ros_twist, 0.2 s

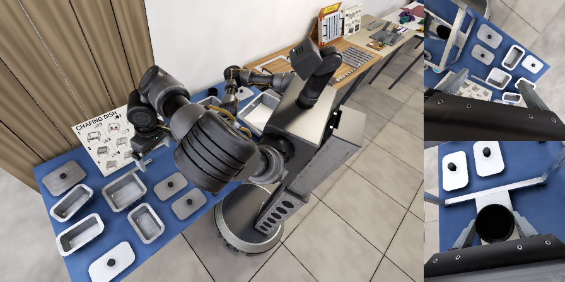R 353 106 83, 19 54 -82, 95 -33 0, 75. L 401 422 432, 0 0 -100, 0 100 0, 110. Base. Camera 82 664 987, 27 -56 -78, -85 -51 7

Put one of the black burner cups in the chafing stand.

right_twist: {linear: {x: 0.000, y: 0.002, z: -0.038}, angular: {x: 0.00, y: 0.00, z: 0.00}}
right_gripper: {position: 0.061}
left_twist: {linear: {x: 0.000, y: 0.000, z: 0.000}, angular: {x: 0.00, y: 0.00, z: 0.00}}
left_gripper: {position: 0.110}
cmd_vel: {linear: {x: 0.000, y: 0.000}, angular: {z: 0.00}}
